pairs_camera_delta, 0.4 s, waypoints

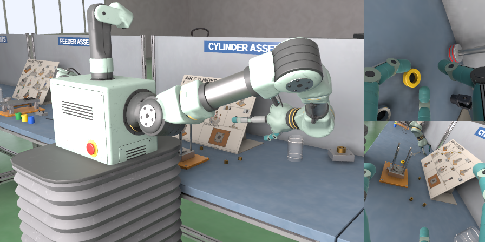R 232 -12 1225, -52 -3 85, 85 -10 51, 142, tips 0 -82 147, 71 41 147, -71 41 147. L -170 -9 1984, 44 43 79, 33 -89 31, 46, tips 0 31 146, 27 -15 147, -27 -15 147. Base. Camera 504, -2 -97 -24

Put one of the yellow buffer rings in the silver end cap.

R: position x=+0 y=+0 z=+0 rotation rx=+0.0 ry=+0.0 rz=-0.1 | L: position x=+0 y=+13 z=+3 rotation rx=+0.0 ry=+0.1 rz=-0.1 grip=+1 thumb thumb_x=+0 thumb_y=+0 thumb_z=+0 index index_x=+0 index_y=+0 index_z=+0 middle middle_x=+0 middle_y=+0 middle_z=+0 | base forward=+0 left=+0 turn_left=+0.0
